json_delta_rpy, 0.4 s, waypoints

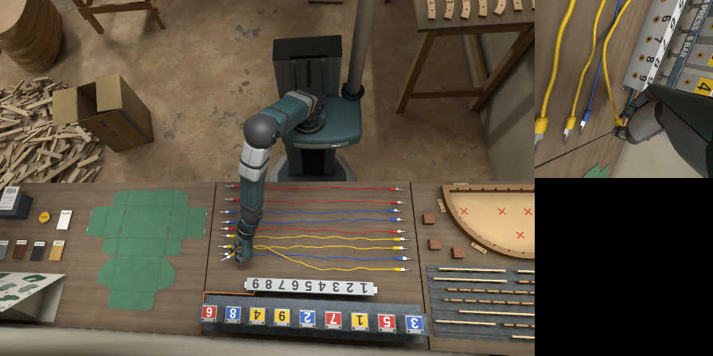R 560 -295 87, 19 -77 -60, 79 49 -37, 2, tips 13 34 124, 16 58 125, 7 44 64. Base. Camera 755 30 1388, -37 -14 -92, -5 99 -14

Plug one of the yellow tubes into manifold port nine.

{"arm": {"position": {"x": -18.6, "y": 21.6, "z": 9.0}, "rotation": {"roll": -6.7, "pitch": 10.0, "yaw": 13.0}, "grip": 0.00, "thumb": {"thumb_x": 1.7, "thumb_y": 9.9, "thumb_z": -3.1}, "index": {"index_x": 1.2, "index_y": -8.6, "index_z": -2.9}, "middle": {"middle_x": 0.0, "middle_y": 1.0, "middle_z": -1.4}}}
